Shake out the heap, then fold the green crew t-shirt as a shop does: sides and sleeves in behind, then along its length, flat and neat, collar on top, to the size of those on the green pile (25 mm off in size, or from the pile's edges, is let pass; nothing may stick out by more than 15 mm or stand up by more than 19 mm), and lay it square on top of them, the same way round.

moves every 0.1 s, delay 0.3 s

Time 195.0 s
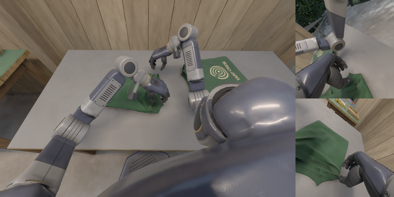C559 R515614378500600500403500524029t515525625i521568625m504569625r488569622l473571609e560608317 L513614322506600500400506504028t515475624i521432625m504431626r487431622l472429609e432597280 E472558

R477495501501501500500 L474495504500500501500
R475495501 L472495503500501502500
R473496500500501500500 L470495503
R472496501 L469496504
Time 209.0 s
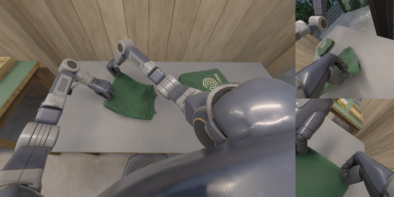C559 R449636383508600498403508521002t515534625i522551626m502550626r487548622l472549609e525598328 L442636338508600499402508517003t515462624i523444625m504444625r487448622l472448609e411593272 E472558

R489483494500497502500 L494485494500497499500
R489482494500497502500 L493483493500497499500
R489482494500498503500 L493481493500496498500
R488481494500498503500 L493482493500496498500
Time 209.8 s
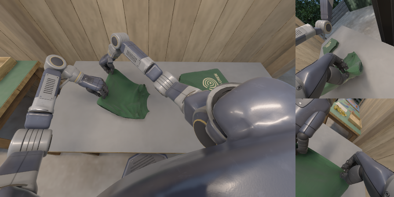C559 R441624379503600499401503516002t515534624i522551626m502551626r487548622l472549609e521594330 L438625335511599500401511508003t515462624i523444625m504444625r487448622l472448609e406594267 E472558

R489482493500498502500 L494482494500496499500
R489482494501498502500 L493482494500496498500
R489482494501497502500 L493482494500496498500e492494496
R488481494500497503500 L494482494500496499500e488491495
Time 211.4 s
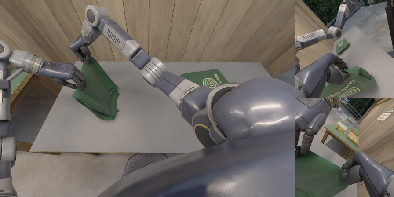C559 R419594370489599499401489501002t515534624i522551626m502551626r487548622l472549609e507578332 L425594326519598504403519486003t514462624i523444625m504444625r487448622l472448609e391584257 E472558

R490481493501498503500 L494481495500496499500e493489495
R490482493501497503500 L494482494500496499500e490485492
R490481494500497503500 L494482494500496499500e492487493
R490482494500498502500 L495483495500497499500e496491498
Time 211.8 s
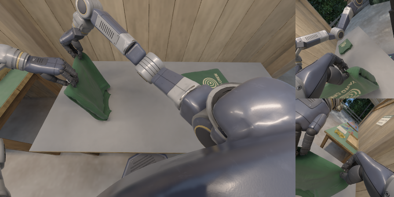C559 R413586368485599499401485498002t516534624i522551626m502551626r487548622l472549609e504572331 L422586324521598505404521480003t514462624i523444625m504444625r487448622l472448609e388580255 E472558

R491484494500498502500 L495484495500497499500e497493498
R493486494500498502500 L496486496500497499500
R495489496 L497489497500498499500
R498492497501499501500 L499492498500498499500
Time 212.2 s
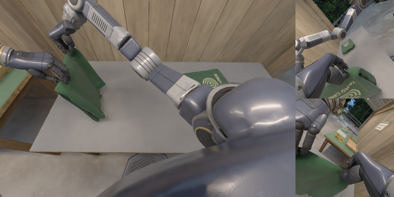C559 R408578365482598499402482494002t516534624i522551626m501551626r487548622l472549609e500566330 L419578322522597506406523475003t514462624i523444625m504443625r487448622l472448609e385575252 E472558

R500496498 L500495498
R501498498500500501500
R502499499
hold
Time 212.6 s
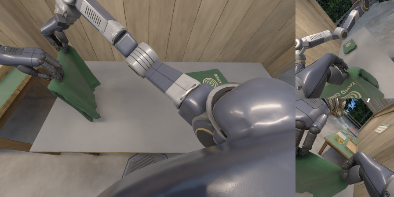C559 R405574364480598498402480492002t516534624i522551626m501551626r487548622l472549609e497562329 L417574321523597507407524471003t514462624i523444625m504443625r487448622l472448609e384574251 E472558

hold
hold
hold
hold
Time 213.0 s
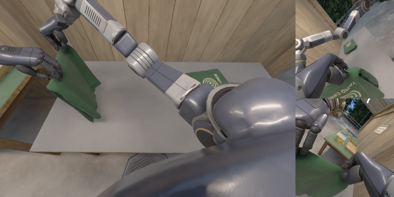C559 R404574363479598498403479492002t516534624i522551626m501551626r487548622l472549609e497562329 L417573321523597507407524471003t514462624i523444625m504443625r487448622l472448609e384574251 E472558

R503499499 L503499500
hold
R503499499 L502499499
hold
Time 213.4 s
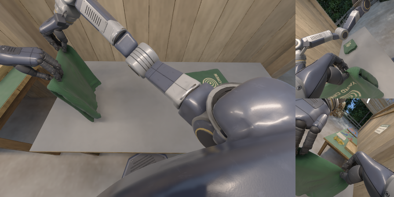C559 R404574363479598498403479492002t516534624i522551626m501551626r487548622l472549609e497562329 L417574321523597507407524471003t514462624i523444625m504443625r487448622l472448609e384574251 E472558

hold
hold
hold
hold
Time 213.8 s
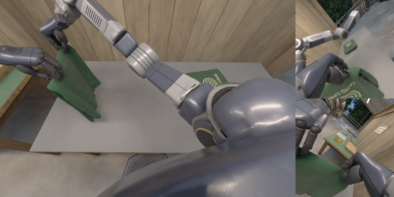C559 R405574363479598498403479492002t516534624i522551626m501551626r487548622l472549609e497562329 L417573321523597507407524471003t514462624i523444625m504443625r487448622l472448609e384574251 E472558

hold
hold
hold
hold
hold
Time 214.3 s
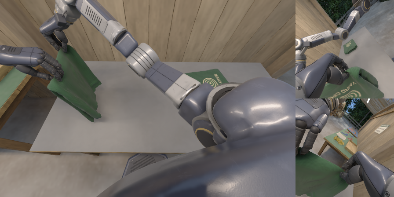C559 R405574363479598498403479492002t516534624i522551626m501551626r487548622l472549609e497562329 L417573321523597507407524471003t514462624i523444625m504443625r487448622l472448609e384574251 E472558

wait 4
B499496499
B496488498
B493478498
B490469497
B488462495
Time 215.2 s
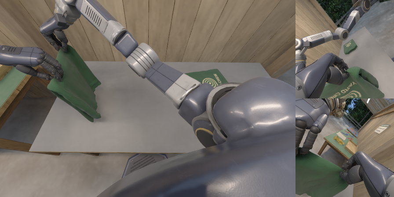C559 R405574364480598498402479492002t516534624i522551626m501551626r487548622l472549609e498562329 L417574321524597507408525471003t514462624i523444625m504443625r487448622l472448609e384574251 E472558

B486455494
B484449494
R501499498 B483444493
B481440492
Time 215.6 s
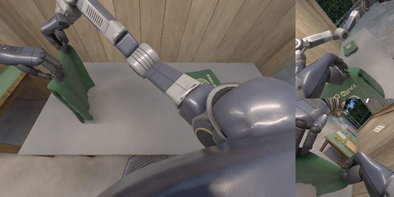C559 R405573364479598498403479492002t516534624i522551626m501551626r487548622l472549609e496563329 L418573321523597507407524471003t514462624i523444625m504443625r487448622l472448609e382574250 E472558

B480437492
B480436492
B480435492
B479436492
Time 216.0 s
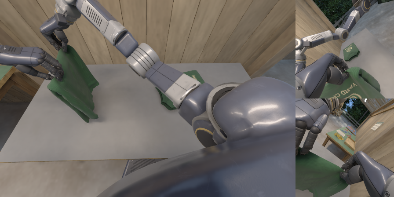C559 R405574363479598498403479492002t516534624i522551626m501551626r487548622l472549609e494562329 L417574321523597507407525471003t514462624i523444625m504443625r487448622l472448609e381574250 E472558

B480438493
B482441493
B483445493
B484451494
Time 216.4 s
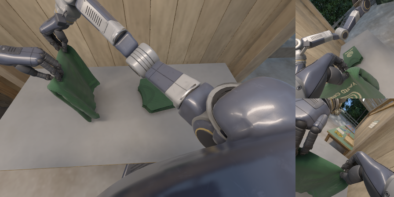C559 R405574363479598498403479492002t516534624i522551626m501551626r487548622l472549609e493562328 L417573321523597507407524471003t514462624i523444625m504443625r487448622l472448609e380574249 E472558

B486458495
B489465495
B492472496
B494480498
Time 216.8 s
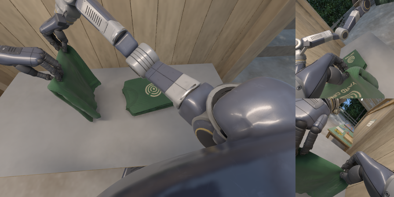C559 R404573363479598498403479492002t516534624i522551626m501551626r487548622l472549609e494562328 L417573321523597507407524471003t514462624i523444625m504443625r487448622l472448609e380574250 E472558

B497490499
hold
hold
hold
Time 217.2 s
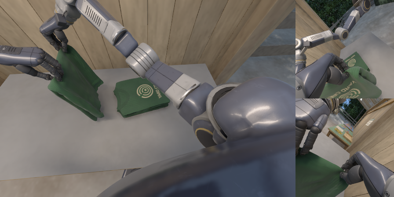C559 R404573363479598498403479492002t516534624i522551626m501551626r487548622l472549609e495562329 L417573321523597507407524471003t514462624i523444625m504443625r487448622l472448609e382574250 E472558

hold
hold
hold
hold
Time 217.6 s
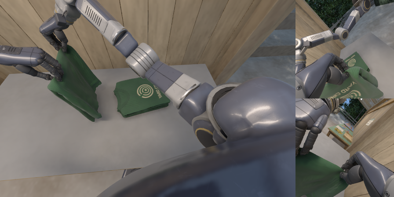C559 R405574363479598498403479492002t516534624i522551626m501551626r487548622l472549609e498562329 L417574321524597507407525471003t514462624i523444625m504443625r487448622l472448609e385574251 E472558

hold
hold
hold
hold
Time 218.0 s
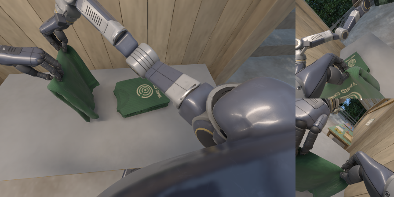C559 R405573363479598498403479492002t516534624i522551626m501551626r487548622l472549609e497562329 L417573321523597507407524471003t514462624i523444625m504443625r487448622l472448609e384574251 E472558

R503499499
hold
hold
hold
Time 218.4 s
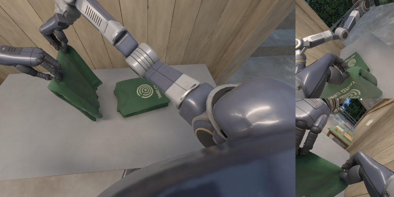C559 R405573363479598498403479492002t516534624i522551626m501551626r487548622l472549609e497562329 L417573321523597507407524471003t514462624i523444625m504443625r487448622l472448609e384574251 E472558

hold
hold
hold
hold
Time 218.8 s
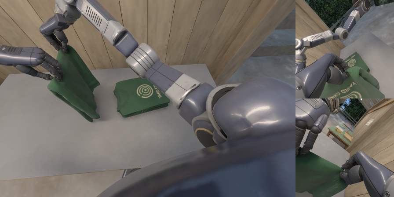C559 R405573363479598498403479492002t516534624i522551626m501551626r487548622l472549609e497562329 L417573321523597507407524471003t514462624i523444625m504443625r487448622l472448609e384574251 E472558

hold
hold
hold
hold
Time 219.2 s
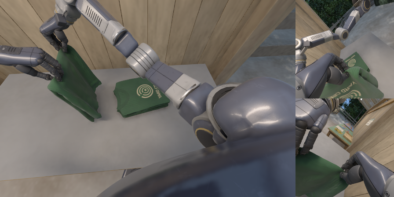C559 R405574363479598498403479492002t516534624i522551626m501551626r487548622l472549609e497562329 L417573321523597507407524471003t514462624i523444625m504443625r487448622l472448609e384574251 E472558

hold
hold
hold
hold
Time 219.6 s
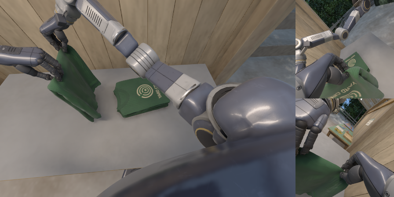C559 R405574363479598498403479492002t516534624i522551626m501551626r487548622l472549609e497562329 L417573321523597507407524471003t514462624i523444625m504443625r487448622l472448609e384574251 E472558

hold
hold
hold
hold
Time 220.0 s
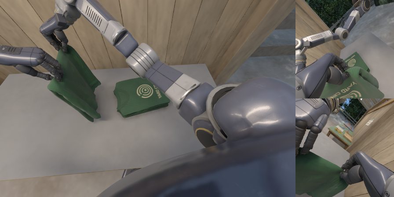C559 R405574363479598498403479492002t516534624i522551626m501551626r487548622l472549609e497562329 L417573321523597507407524471003t514462624i523444625m504443625r487448622l472448609e384574251 E472558

hold
hold
hold
hold
R504501499 L504501500
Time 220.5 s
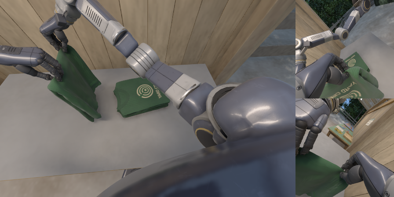C559 R405574363479598498403479492002t516534624i522551626m501551626r487548622l472549609e497562329 L417573321523597507407524471003t514462624i523444625m504443625r487448622l472448609e384574251 E472558

R506504500 L507504501
R509508501 L510507501500500501500
R511510502 L512510502
R513511502 L514511503500501501500
R514512502 L516512503500501501500
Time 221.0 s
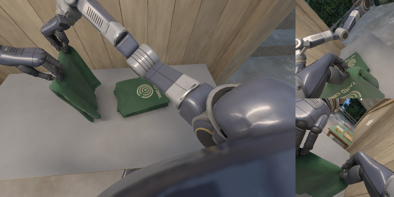C559 R406575364479598498403479492002t516534624i522551626m501551626r487548622l472549609e498564330 L418575321523597507407524471003t514462624i523444625m504443625r487448622l472448609e384575251 E472558

R515512503 L517512503500500501500
R516512502 L517513503499500501500
R516511502500499500500 L517512504
R516511503 L518511503500500501500
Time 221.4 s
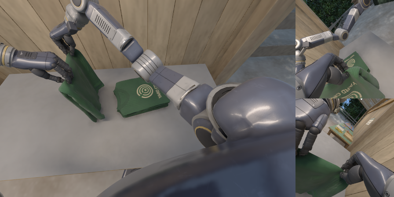C559 R410580365479598499403479492002t516534624i522551626m501551626r487548622l472549609e502570331 L423580323522597507407523472003t514462624i523444625m504443625r487448622l472448609e386578252 E472558

R516510503500499500500 L518510503e503504503
R516509503500498500500 L518509504500500501500
R516508503 L517507503500500502500
R515506502500499500500 L516505503
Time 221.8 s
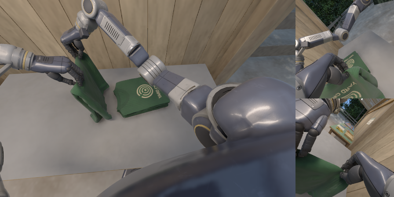C559 R416585366479598498403479491002t516534624i522551626m501551626r487548622l472549609e507577332 L430585324521598506407521472003t514462624i523444625m504443625r487448622l472448609e388582253 E472558

R512504502 L513503502
R508501501500499500500 L508502501
R504500499 L504501500
hold
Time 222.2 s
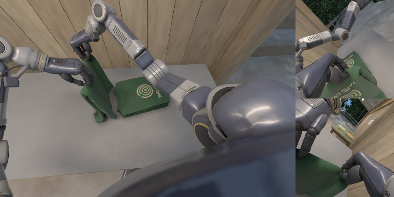C559 R423589368479598498403479489002t516534624i522551626m501551626r487548622l472549609e511581332 L437589326519598506406520472003t514462624i523444625m504443625r487448622l472448609e389583255 E472558

hold
R501499499
hold
hold
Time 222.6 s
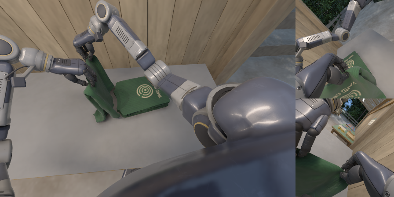C559 R425590368479598498403479488002t516534624i522551626m501551626r487548622l472549609e512582332 L439590327519598506406519472003t514462624i523444625m504443625r487448622l472448609e390583256 E472558

hold
R500499499
hold
hold
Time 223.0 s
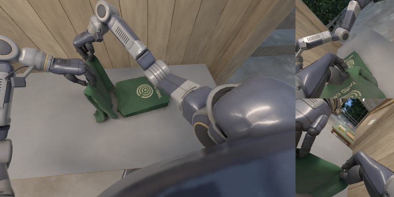C559 R425590368479598498403479488002t516534624i522551626m501551626r487548622l472549609e512582332 L439590327519598506406520472003t514462624i523444625m504443625r487448622l472448609e390583256 E472558

hold
hold
hold
hold
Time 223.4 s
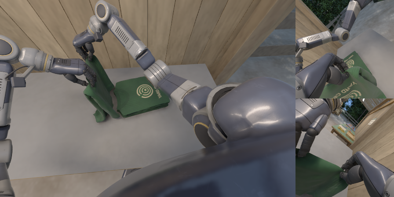C559 R424590369479598498403479488002t516534624i522551626m501551626r487548622l472549609e512582332 L439590327519598506406520472003t514462624i523444625m504443625r487448622l472448609e390583256 E472558

hold
hold
hold
hold
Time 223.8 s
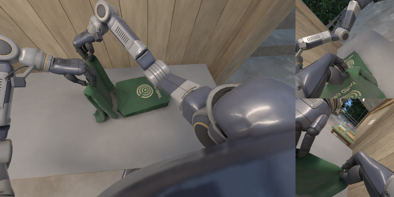C559 R424590369479598498403479488002t516534624i522551626m501551626r487548622l472549609e512582332 L439590327519598506406520472003t514462624i523444625m504443625r487448622l472448609e390583256 E472558

hold
B500499500
B498491500
B495476500
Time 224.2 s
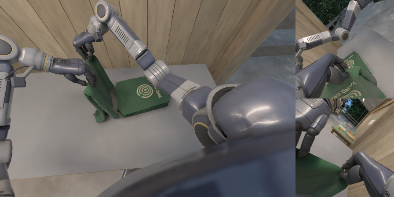C559 R424590368479598498403479488002t516534624i522551626m501551626r487548622l472549609e512582332 L439590327519598506406520472003t514462624i523444625m504443625r487448622l472448609e390583256 E472558

B492461500
R510498502 B490452500
B489451500
L502499499500500501500 B491456500
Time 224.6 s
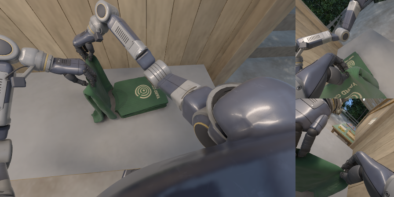C559 R425590369480598498403480488002t516534624i522551626m501551626r487548622l472549609e513582333 L440590327520598506406521472003t514462624i523444625m504443625r487448622l472448609e391583256 E472558

B493468500
B497485500
hold
hold
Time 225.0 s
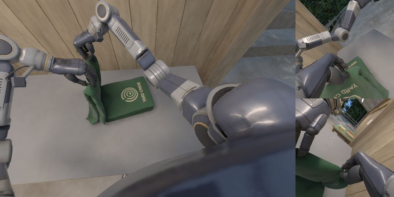C559 R424589368478598497403478488002t516534624i522551626m501551626r487548622l472549609e507582331 L439589327517598506406518472003t514462624i523444625m504443625r487448622l472448609e385583254 E472558

hold
hold
hold
hold
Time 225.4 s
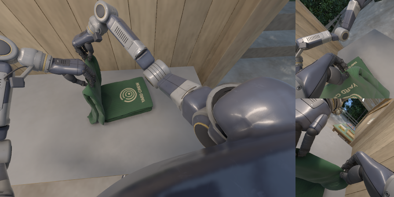C559 R424590368480598498403479488002t516534624i522551626m501551626r487548622l472549609e513581333 L439590327519598506406520472003t514462624i523444625m504443625r487448622l472448609e391583256 E472558

hold
hold
hold
hold
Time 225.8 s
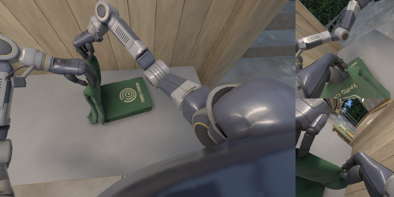C559 R424589369479598497403479488002t516534624i522551626m501551626r487548622l472549609e511582332 L439589327518598506406519472003t514462624i523444625m504443625r487448622l472448609e389583255 E472558

hold
hold
hold
hold
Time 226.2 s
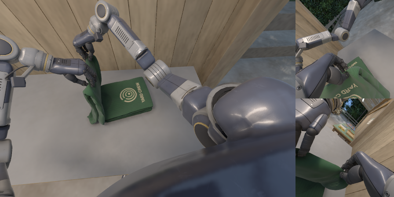C559 R424590369479598498403479488002t516534624i522551626m501551626r487548622l472549609e512582332 L439590327518598506406519472003t514462624i523444625m504443625r487448622l472448609e390583256 E472558

R504500500 L504500500500500501500
R509500501 L508501501
R514499503500501500500 L513503503499501502500
R517499505 L516504505499502504500
R520501506 L518505506499502505500
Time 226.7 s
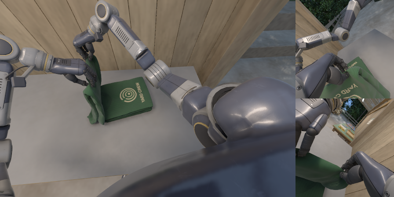C559 R425590369479598498403479488002t516534624i522551626m501551626r487548622l472549609e512582332 L440590327518598506406519472003t514462624i523444625m504443625r487448622l472448609e390583256 E472558

R522502506500501500500 L520506506498501504500
R523503506 L521507506499501504500
R522503506500501501500 L521507505499501503500
R522505506 L520508505499500503500t506464481
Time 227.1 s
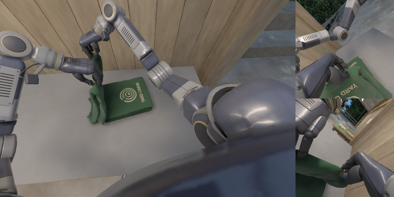C559 R431590371479598498403479489002t516534624i522551626m501551626r487548622l472549609e516584333 L446592329513599504404514474003t514462624i523445625m504443625r487448622l472448609e392582260 E472558

R521508505500500501500 L520509505500500503500e507497510
R521510505 L520510505500500503500i496520491
R520511505500500501500 L519510504499500503500r500502499l500501500
R519512505500499502500 L518511504499500503500m500512495
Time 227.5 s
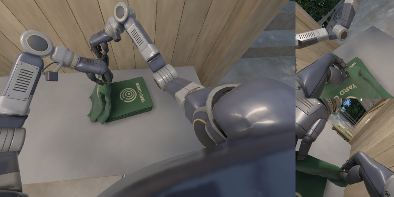C559 R441592374478598498403478490002t516534624i522551626m501551626r487548622l472549609e522588333 L454595332508600501404508474003t514462624i523445625m504444625r487448622l472448609e396581266 E472558

R519512505 L518512504500500503500r501503499
R518513504500500501500 L518512504500500502500
R518514504500501502500 L516513503500500502500t505463480
R517515504500500502500 L516514503500500503500
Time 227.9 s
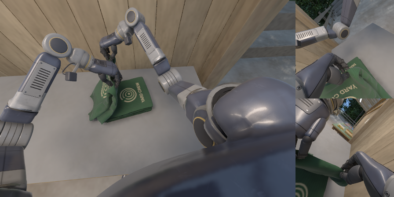C559 R449597377476597498404476490002t516534624i522551626m501551626r487548622l472549609e527593332 L462600335503600500403503475003t515462624i525446625m504444625r487448622l472449609e400580270 E472558

R516515504 L516515503499500503500
R516516503499500501500 L515515503499500502500e509500507
R516517503499500502500 L515516503500500502500
R515517503500500502500 L515515503500500503500
